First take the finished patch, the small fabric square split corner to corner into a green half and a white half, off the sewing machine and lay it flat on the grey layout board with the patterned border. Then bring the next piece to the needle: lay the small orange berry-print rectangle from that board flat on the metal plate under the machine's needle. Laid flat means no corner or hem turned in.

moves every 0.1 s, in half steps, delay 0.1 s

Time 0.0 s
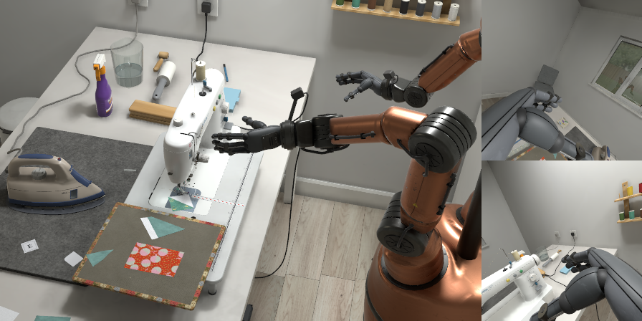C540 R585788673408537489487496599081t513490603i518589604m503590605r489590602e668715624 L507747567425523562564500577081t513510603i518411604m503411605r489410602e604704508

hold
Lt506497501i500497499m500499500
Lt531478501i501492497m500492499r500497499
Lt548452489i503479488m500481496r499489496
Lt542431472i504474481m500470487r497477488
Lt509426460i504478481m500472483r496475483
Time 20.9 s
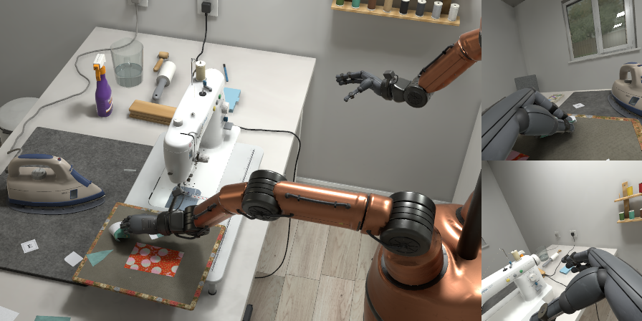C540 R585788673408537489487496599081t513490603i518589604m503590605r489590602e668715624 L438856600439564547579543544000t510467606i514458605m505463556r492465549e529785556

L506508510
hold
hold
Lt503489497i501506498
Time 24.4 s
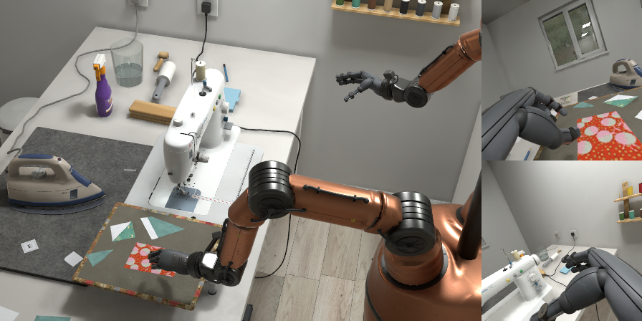C540 R585788673408537489487496599081t513490603i518589604m503590605r489590602e668715624 L464847559450571550586547519013t527473604i513431606m505464570r492467559e529756528

Lt517450464i508461480m499415512r494421526
Lt496460469i507480486m501436488r495423500
Li505492493
Lt493492495i501500501m501494495
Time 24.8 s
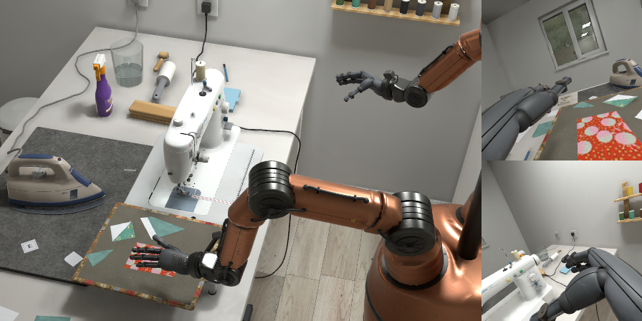C540 R585788673408537489487496599081t513490603i518589604m503590605r489590602e668715624 L464847559450571550586547519025t555419566i520385586m503379593r486389592e529756528

Lt498505504i496519515m500517510r500502501
Lt494517510i493546523m499557513r502537514
Lt485529510i494565516m501580485r505574499
Lt475537501i498556505m502563462r505573468
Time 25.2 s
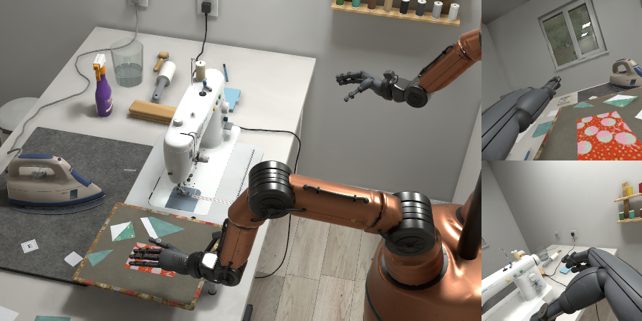C540 R585788673408537489487496599081t513490603i518589604m503590605r489590602e668715624 L464847559450571550586547519000t545425572i516414605m503416606r487406599e529756528

Lt477531494i500533497m503530463r503543459
Lt484520495
Lt491510496i500505498m500502494r501502491
Lt496504499i500503499m500500496r501501495
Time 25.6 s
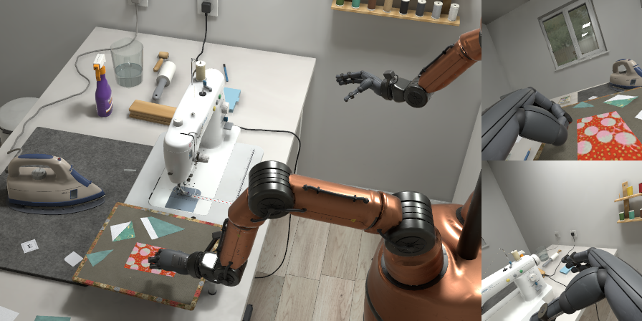C540 R585788673408537489487496599081t513490603i518589604m503590605r489590602e668715624 L464847559450571550586547519000t521460569i514458605m505464566r491466561e529756528

L495506510t498502499i500503499r500500495
L487518525
L479528534
L477534538
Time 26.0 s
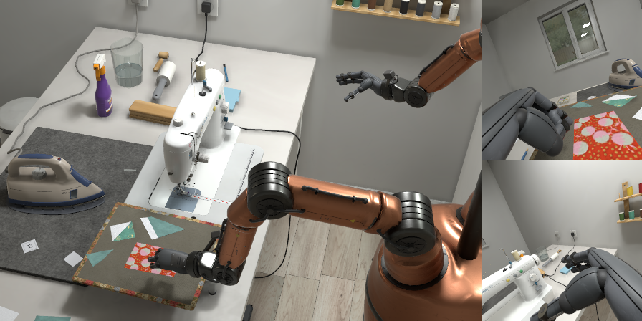C540 R585788673408537489487496599081t513490603i518589604m503590605r489590602e668715624 L462850562450571550586547519000t518462568i515461604m505463562r491466555e528760531

L481536533
L485534523
L492530512
L495522507
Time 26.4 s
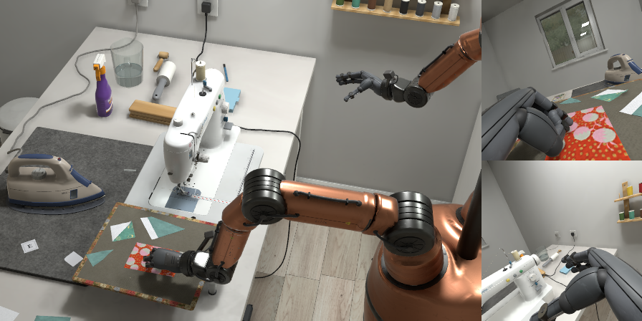C540 R585788673408537489487496599081t513490603i518589604m503590605r489590602e668715624 L458857568450571550586547519000t518462568i515461604m505463562r491466555e526768535

L497512503
L501506502i500499500
hold
L500506500i500499501
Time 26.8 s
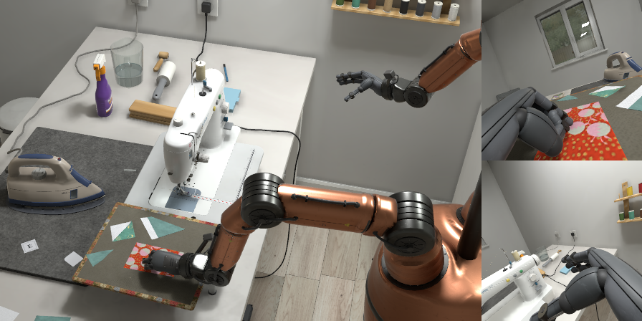C540 R585788673408537489487496599081t513490603i518589604m503590605r489590602e668715624 L458859569450570550586548519000t518462568i515461604m505463562r491466555e526770535

hold
L510504499
L528504499
L548502498i499500500
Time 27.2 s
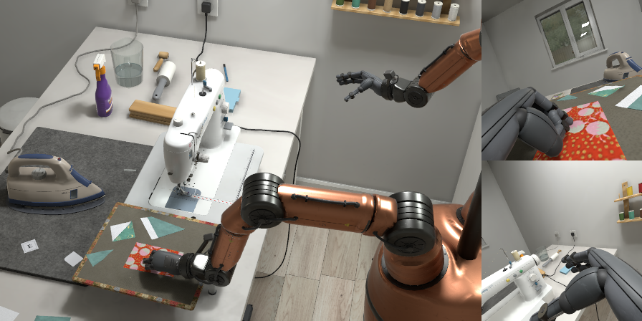C540 R585788673408537489487496599081t513490603i518589604m503590605r489590602e668715624 L459859569450570550586548519000t518462568i515458605m505463562r491466555e526769535

L568502497500498500500i500502499
L578502496
L580502498
L579502503499498498500i500501500
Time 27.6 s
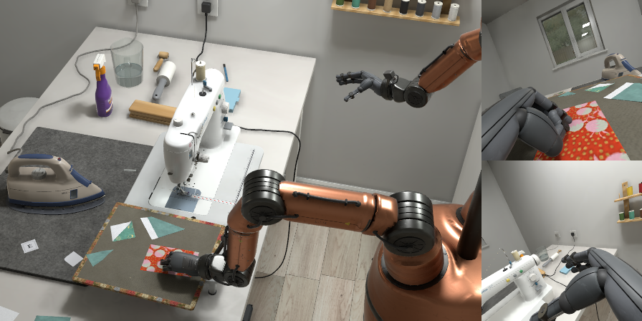C540 R585788673408537489487496599081t513490603i518589604m503590605r489590602e668715624 L473859568449570550586548520000t518462568i514457605m505463562r491466555e527767535

L580502513i500501500
L574502528
L563502543500502500500i501505498
L550502558500506500500i501506498
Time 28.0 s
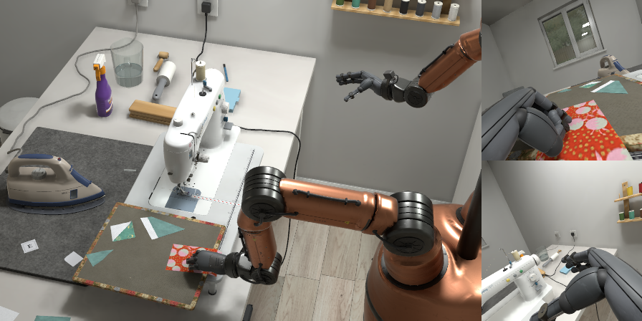C540 R585788673408537489487496599081t513490603i518589604m503590605r489590602e668715624 L489859572449571549586548520000t518462568i514456606m505463562r491466555e527767539

L537502568502508499500
L527502574500508497500i501508497
L521502577499506498500
L518502577500506500500i501506498
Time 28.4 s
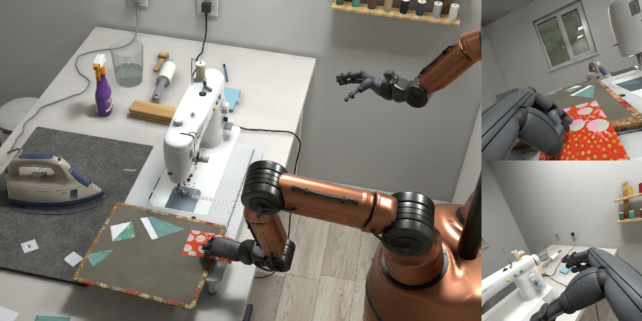C540 R585788673408537489487496599081t513490603i518589604m503590605r489590602e668715624 L496859587452570552587547516000t518462568i514460604m505463562r491466555e528769547

L517504572500506500500i501505498
L514504562499506498500i501503498
L512504548499506498500i500502499
L510504536i500503499e502512511
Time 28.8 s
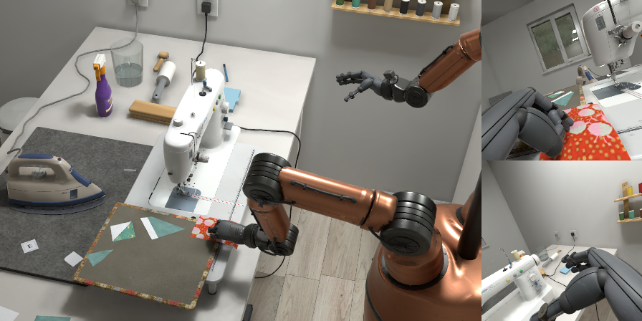C540 R585788673408537489487496599081t513490603i518589604m503590605r489590602e668715624 L499859601453570553587548513000t518463568i515463603m505463562r491466555e529770555

L508506528i500502499e502510511
L504510520e502512511
L506518519i500501499
L507520523i500501499
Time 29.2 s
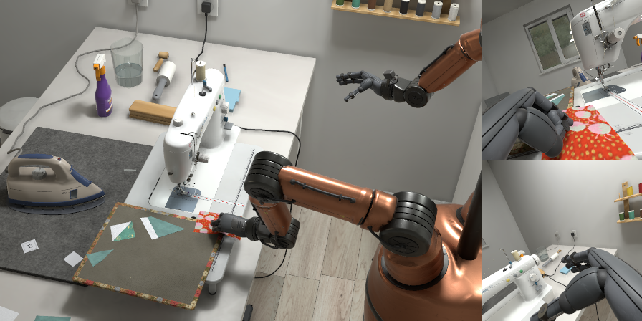C540 R585788673408537489487496599081t513490603i518589604m503590605r489590602e668715624 L500859606453570554587548512000t518463568i515462604m505463562r491466555e529772557

L506512529i500501499
L510506536i500500499
L511506546
L512506551i500499500
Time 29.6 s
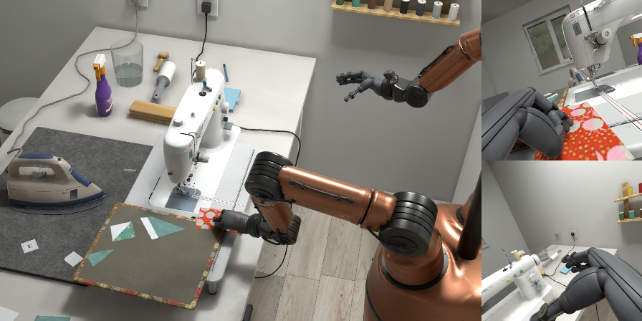C540 R585788673408537489487496599081t513490603i518589604m503590605r489590602e668715624 L502861613454570554587548512000t518463568i515463604m505463562r491466555e531775561

L512506551
L511506541
L509506532i499499500
L505506522i499498500
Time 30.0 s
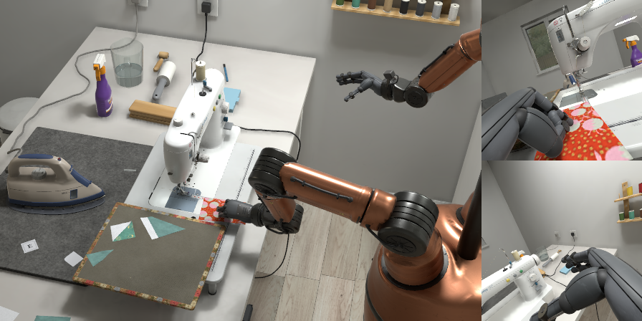C540 R585788673408537489487496599081t513490603i518589604m503590605r489590602e668715624 L504861623454570554587548512000t518463568i515462604m505463562r491466555e533776567

hold
Li499498501
Li499498501
Li499498501
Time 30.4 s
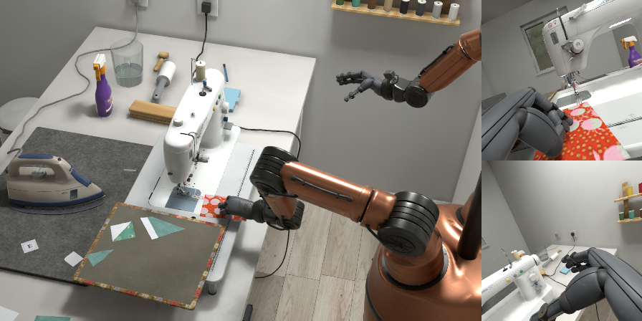C540 R585788673408537489487496599081t513490603i518589604m503590605r489590602e668715624 L504861625454570554587548512000t518463568i515461604m505463562r491466555e533777567

L503502500
L506494498
L523490496
L549492492
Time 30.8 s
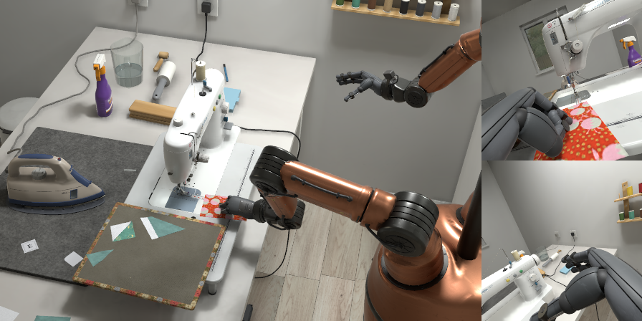C540 R585788673408537489487496599081t513490603i518589604m503590605r489590602e668715624 L506860624454571554587548512000t518463568i514459605m505463562r491466555e534775568

L553500491
L536508496i500501500
L507510499i500501500
L486506502500504500500
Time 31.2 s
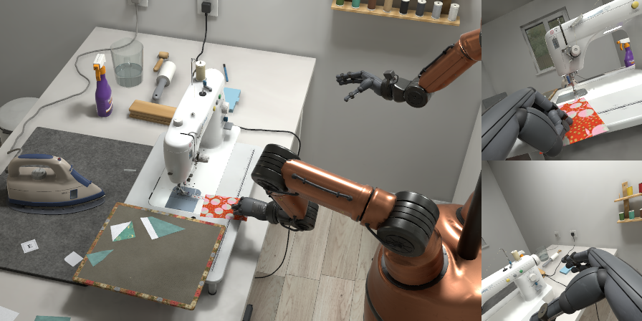C540 R585788673408537489487496599081t513490603i518589604m503590605r489590602e668715624 L515861623454571554587548512000t518463568i514460605m505463562r491466555e535777570

L471504504500508500500i500499500
L460502505500508500500i500499500
L454502508499510498500
L451502508499510498500
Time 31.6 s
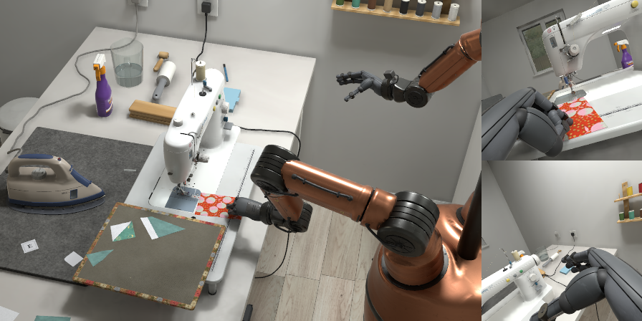C540 R585788673408537489487496599081t513490603i518589604m503590605r489590602e668715624 L508861625457570557588548507000t518463568i515461604m505463562r491466555e533775567

L454502505500510500500i500499500
L460504505500508500500
L467500505500506500500
L473496505
